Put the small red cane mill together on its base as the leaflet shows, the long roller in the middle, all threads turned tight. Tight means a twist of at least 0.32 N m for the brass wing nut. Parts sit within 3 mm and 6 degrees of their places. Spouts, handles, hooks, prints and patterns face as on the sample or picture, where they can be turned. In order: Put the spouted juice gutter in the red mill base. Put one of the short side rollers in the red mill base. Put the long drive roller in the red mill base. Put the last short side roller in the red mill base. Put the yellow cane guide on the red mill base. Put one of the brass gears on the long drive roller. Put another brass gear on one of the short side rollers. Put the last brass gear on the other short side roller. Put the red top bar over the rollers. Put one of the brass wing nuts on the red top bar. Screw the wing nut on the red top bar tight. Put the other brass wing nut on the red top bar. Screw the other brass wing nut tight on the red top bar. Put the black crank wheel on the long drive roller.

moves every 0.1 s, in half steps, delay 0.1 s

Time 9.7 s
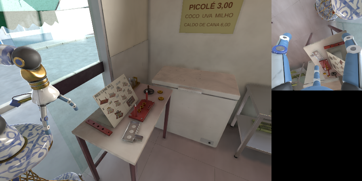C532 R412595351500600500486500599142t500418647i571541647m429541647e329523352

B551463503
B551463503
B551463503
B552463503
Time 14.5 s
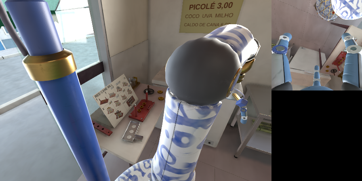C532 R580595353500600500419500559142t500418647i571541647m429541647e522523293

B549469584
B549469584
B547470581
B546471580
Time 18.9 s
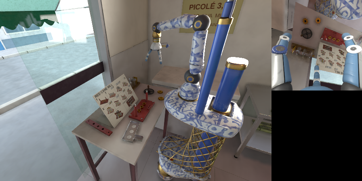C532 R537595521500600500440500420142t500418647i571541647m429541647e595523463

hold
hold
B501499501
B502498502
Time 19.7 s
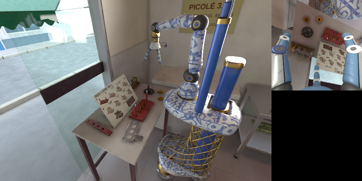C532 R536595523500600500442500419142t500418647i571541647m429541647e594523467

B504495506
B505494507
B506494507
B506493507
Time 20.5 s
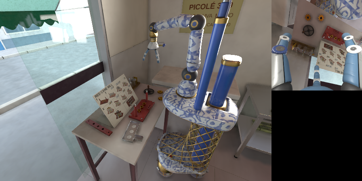C532 R532595527500600500445500416142t500418647i571541647m429541647e593523473

B507492509
B507492509
B507492509
B507492509
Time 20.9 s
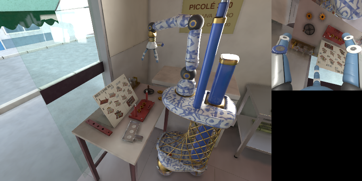C532 R530595530500600500448500415142t500418647i571541647m429541647e592523478

B507492509
B507492509
B507492508
B507493508
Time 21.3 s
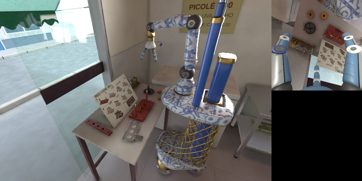C532 R527595532500600500450500413142t500418647i571541647m429541647e591523482

B506493508
B506493508
B506493507
B505494506
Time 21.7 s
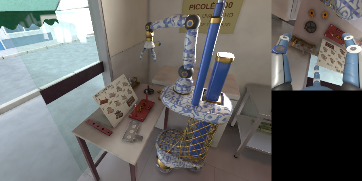C532 R525595534500600500452500412142t500418647i571541647m429541647e590523485

B504495506
B504496505
B504496504
B503496504
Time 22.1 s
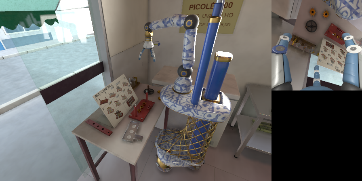C532 R524595536500600500453500411142t500418647i571541647m429541647e589523488

B502497503
B502498502
hold
B501500501
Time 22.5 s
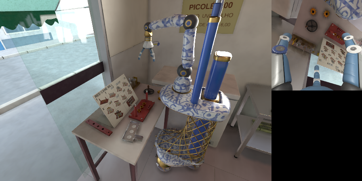C532 R523595537500600500454500411142t500418647i571541647m429541647e589523490

hold
hold
hold
hold
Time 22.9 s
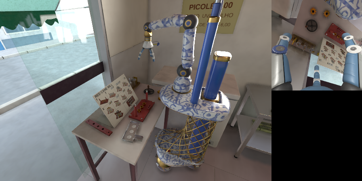C532 R522595537500600500454500411142t500418647i571541647m429541647e589523490

hold
hold
hold
hold
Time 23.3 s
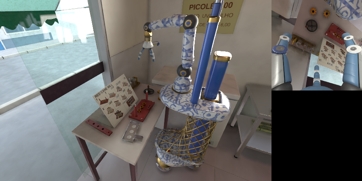C532 R522595537500600500454500411142t500418647i571541647m429541647e589523490

hold
hold
hold
hold
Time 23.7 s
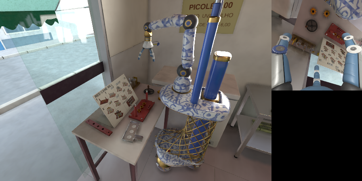C532 R522595537500600500454500411142t500418647i571541647m429541647e589523490

hold
hold
hold
hold
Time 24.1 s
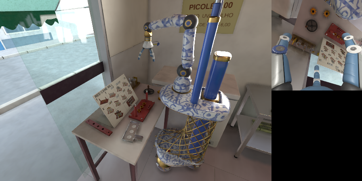C532 R522595537500600500454500411142t500418647i571541647m429541647e589523490

hold
hold
hold
E511502
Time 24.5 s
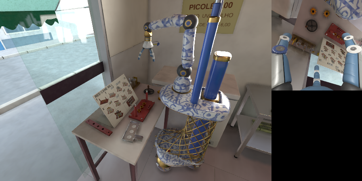C532 R522595537500600500454500411142t500418647i571541647m429541647e589523490

E536507
E569514
E602520
E626525
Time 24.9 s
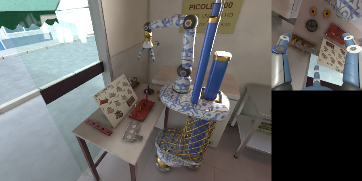C532 R522595537500600500454500411142t500418647i571541647m429541647e589523490

E638528
E634527
E616524
E586518
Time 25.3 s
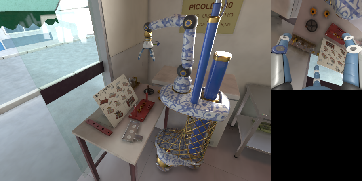C532 R522595537500600500454500411142t500418647i571541647m429541647e589523490

hold
hold
hold
hold
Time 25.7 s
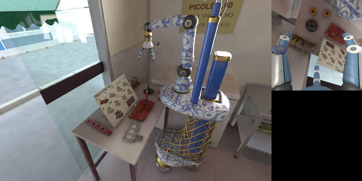C532 R522595537500600500454500411142t500418647i571541647m429541647e589523490

hold
hold
hold
hold
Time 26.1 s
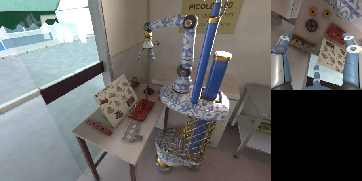C532 R522595537500600500454500411142t500418647i571541647m429541647e589523490

R495502498500502500500
R484504494502506499500
R471508488503510497500
R458514483505514496500
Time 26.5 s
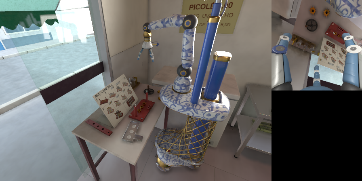C532 R520595536501600501452501412142t500418647i571541647m429541647e588523490

R446522475507520497500
R434526463509524496500
R425530451510528498500
R415538438511532500500
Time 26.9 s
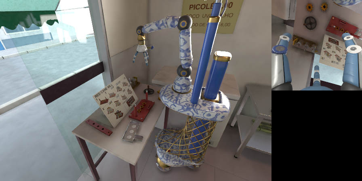C532 R508600529505600506439508421142t500418647i571541647m429541647e580524492

R410544425510534502500
R407552409509536505500
R411558392509538507500
R415562375509540511500e428526485
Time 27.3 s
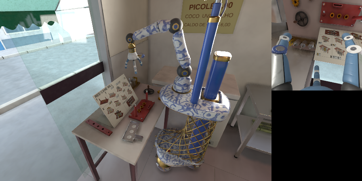C532 R489611512506599512420512441142t500418647i571541647m429541647e565527492

R424566361505542513500e429530480
R434570350502542514500e430536473
R448570342497542514500e433538465
R464570337495542513500e440540460
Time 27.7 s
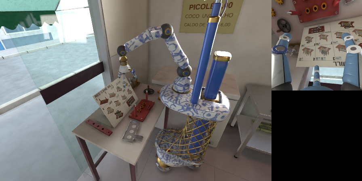C532 R473625482503599515405508468142t500418647i571541647m429541647e549534487

R476570336492542512500e445542458
R492566343489540511500e453542457
R505562348489538509500e460540456
R515556361489536505500e466538460
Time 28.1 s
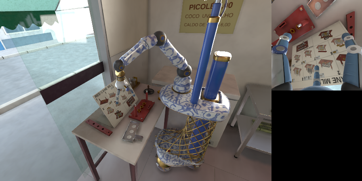C532 R469640447500599510400500499142t500418647i571541647m429541647e536544478

R520550374488534503500e471536462
R524544392488528503500e479530466
R525534411490524502500e486526471
R521526432492520501500e489520479
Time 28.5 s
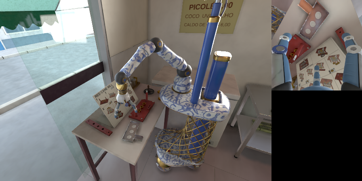C532 R474651421500600504402499522142t500418647i571541647m429541647e530552469

R516518452494514501500e492514486
R511510474496508500500
R505504491
hold
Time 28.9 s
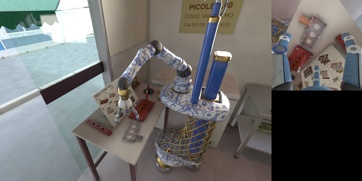C532 R477654412500600500405500531142t500418647i571541647m429541647e528555465

hold
hold
R500512500t500502500i498499500m502499500
R500530500t500505500i496498500m504498500
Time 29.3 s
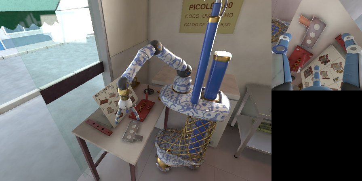C532 R477654412500600500405500531142t500418647i571541647m429541647e528555465

R500556500i496498500m504498500
R500576500t500504500i496498500m504498500
R500576500t500504501i494497502m506497502
R500566500t500517503i478487504m522487504
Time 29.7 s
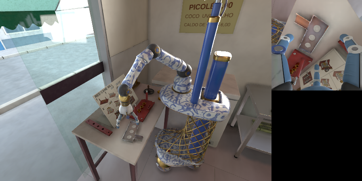C532 R477667412500600500405500531136t500424647i565538647m435538647e525560463

R500550500t500501500i498499500m502499500
R500536500t500510501i485491501m515491501
R500522500t500492498i511506497m489506497
R501516502t500494498
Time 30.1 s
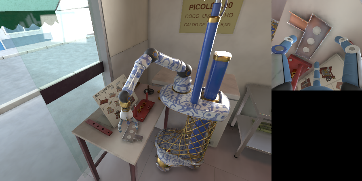C532 R477677412500600500405500531110t500433649i553531649m447531649e522566461

Ri512507497m488507497
R500502500
hold
hold
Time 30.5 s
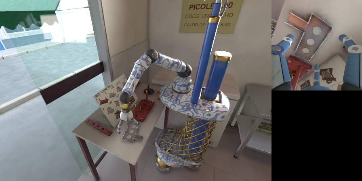C532 R477679412500600500405500531132t500426646i564537647m436537647e521567460

R500498500
hold
hold
hold
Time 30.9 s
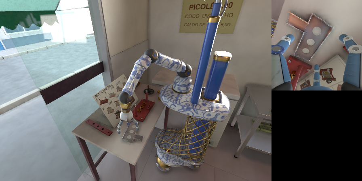C532 R477679412500600500405500531133t500425646i565537647m435537647e521567460

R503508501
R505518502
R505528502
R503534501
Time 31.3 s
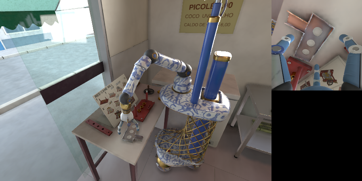C532 R478681412500600500405500531133t500425646i565537647m435537647e521568460

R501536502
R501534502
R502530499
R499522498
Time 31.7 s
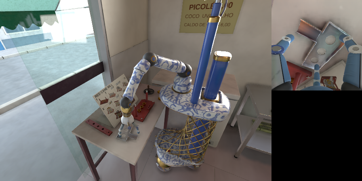C532 R478689412500600500405500531133t500425646i565537647m435537647e519572459

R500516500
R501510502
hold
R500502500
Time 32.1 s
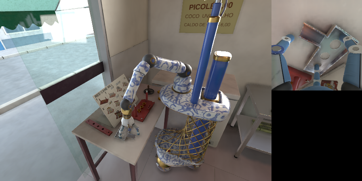C532 R478692412500600500405500531133t500425646i565537647m435537647e518575458

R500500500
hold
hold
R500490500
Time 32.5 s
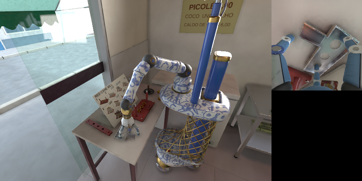C532 R478692412500600500405500531134t500425646i565538646m435537647e518575458

R500480500
R500468500
R501462502e504480516
R500460500
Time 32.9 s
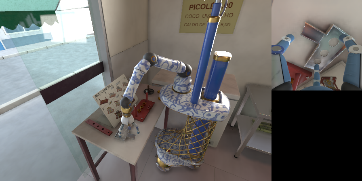C532 R478687412500600500405500531134t500425646i565538646m435537647e519572458

R500464500
R502472499
R500478500
R500484500
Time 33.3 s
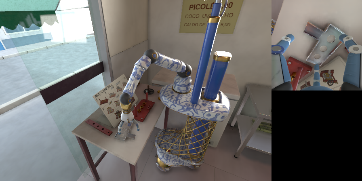C532 R478681412500600500405500531134t500425646i565538646m435537647e521568461

R500490500
hold
R500498500
hold
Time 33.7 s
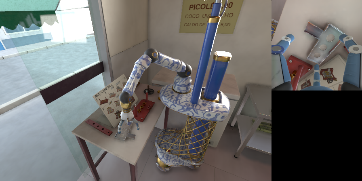C532 R478679412500600500405500531134t500425646i565538646m435537647e521567461

hold
hold
R492498506
R482494508
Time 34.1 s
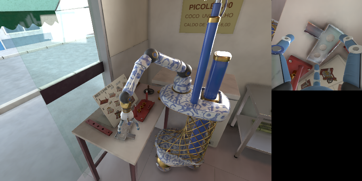C532 R478679412500600500405500531134t500425646i565538646m435537647e521567461

R466492512
R454492515
R454494515
R461496510
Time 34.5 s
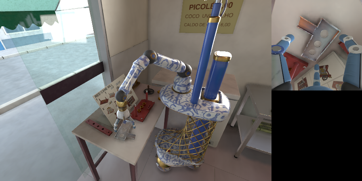C532 R470677415500600500405500531134t500425646i565538646m435537647e519569463

R472500505
R484506503
R494508502
R500508500
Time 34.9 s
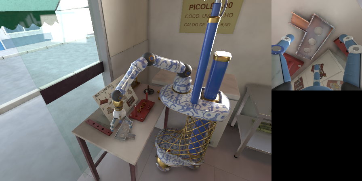C532 R465678416500600500405500531134t500425646i565538646m435537647e517573463

R500506500
hold
hold
hold
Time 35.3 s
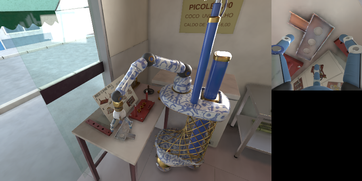C532 R465679416500600500405500531134t500425646i565538646m435537647e517574463

hold
R501508502
R501518502
R500528500
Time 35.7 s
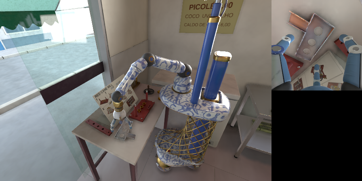C532 R465680416500600500405500531134t500425646i565538646m435537647e517574463

R500534500
R502538499
R502534499
R500530500
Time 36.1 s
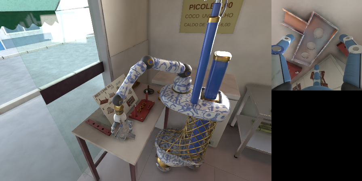C532 R465687416500600500405500531134t500425646i565538646m435537647e515578462

R501522502
R501516502
R500512500
hold
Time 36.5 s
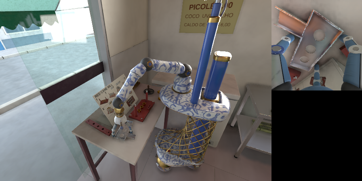C532 R465692416500600500405500531134t500425646i565538646m435537647e514582461

hold
hold
hold
hold
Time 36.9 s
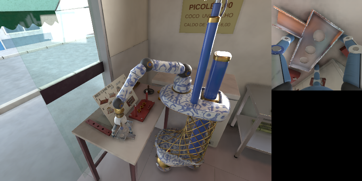C532 R465693416500600500405500531134t500425646i565538646m435537647e514582461

Rt500507500i495497500m505497500
Rt500513500i490494500m510494500
Rt500512500i489494500m510494500
Rt500508500i490494500m510494500
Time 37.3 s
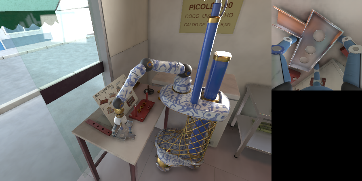C532 R465693416500600500405500531117t500434646i558534647m442534647e514582461

Rt500504500i489494500m511494500
Rt500492500i500499500m511494500
Rt500491500i502501500m511493500
Rt500503501i494496501m505496501
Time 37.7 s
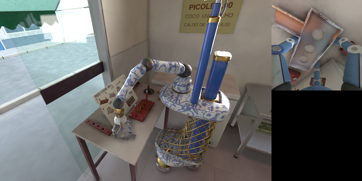C532 R465693416500600500405500531106t500433646i552530646m451529646e514582461

Rt500519501i479488499m515491499
Rt500529499i467481494m525485495
R500498500t500528498i471483493m528482493
R500494500t500531497i473482493m529479492
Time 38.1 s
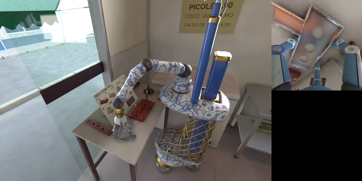C532 R465693416500600500405500531092t500437647i541526646m458528647e514582461

R500484500i476481493
R500468500m527478492
R502448499m527477492
R502424499499502498500
